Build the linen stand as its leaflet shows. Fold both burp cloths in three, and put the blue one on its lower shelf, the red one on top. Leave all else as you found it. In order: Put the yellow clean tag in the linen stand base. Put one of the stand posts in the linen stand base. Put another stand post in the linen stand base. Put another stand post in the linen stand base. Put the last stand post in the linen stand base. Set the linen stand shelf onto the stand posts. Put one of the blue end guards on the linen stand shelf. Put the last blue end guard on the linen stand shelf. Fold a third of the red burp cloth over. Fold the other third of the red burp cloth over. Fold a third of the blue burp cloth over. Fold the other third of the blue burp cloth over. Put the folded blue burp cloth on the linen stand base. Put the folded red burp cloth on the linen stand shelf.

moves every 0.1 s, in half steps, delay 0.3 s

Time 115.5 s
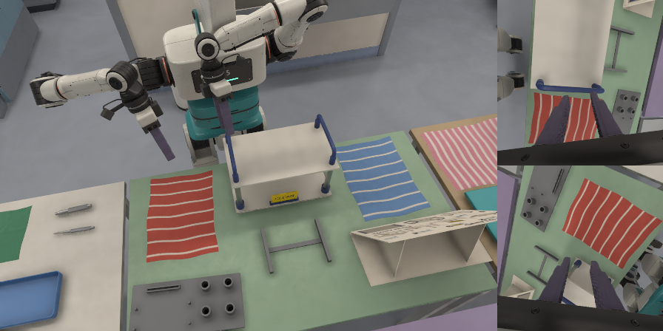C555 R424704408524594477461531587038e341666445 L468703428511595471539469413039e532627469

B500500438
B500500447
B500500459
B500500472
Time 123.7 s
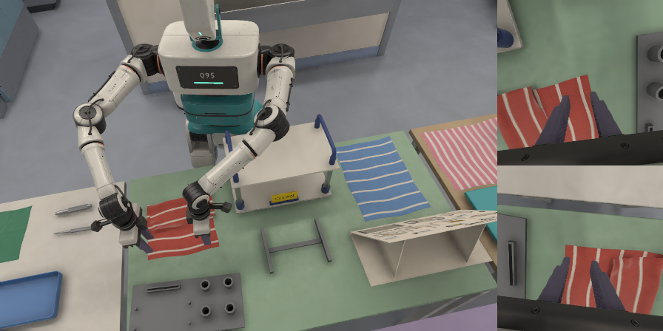C555 R401774361511599497487505599038e368691432 L450774368497600495512496401038e506685418

hold
R502526502504496500500 L503524508504494500500
R505548505508492501500 L508548517508490501500
R507556505508492503500 L508556517510492501500
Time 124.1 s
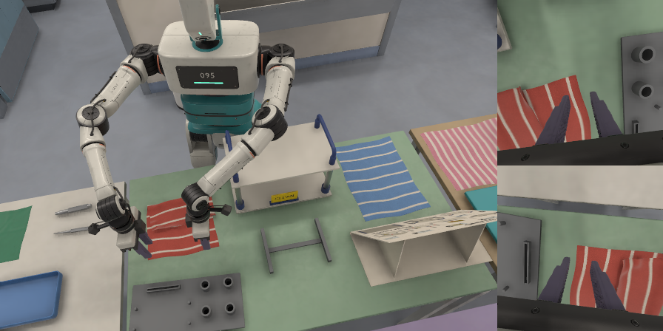C555 R401773359511599495488507599038e369691432 L450773365497600493512493401038e506685418

R506548503506494503500 L507548511508494501500
R504536502 L503536508
R500524500 L500526502
R500514500500500500500 L500512500
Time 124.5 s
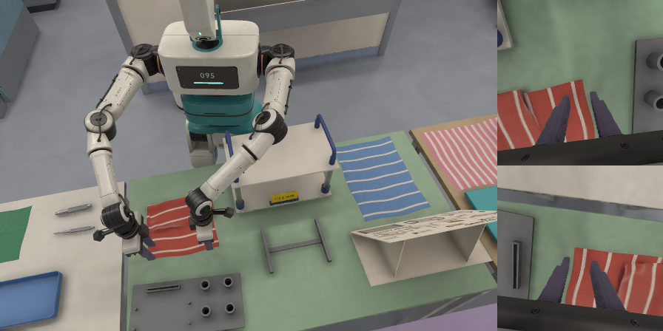C555 R402783360510599500482501598038e377698429 L451783368497600499518499402038e505692418

R500508502500500500490 L500508502500500500491
R500508504 L500508504
R497508508500500500481 L499506508500500500481
R497508510 L499506510e504490499
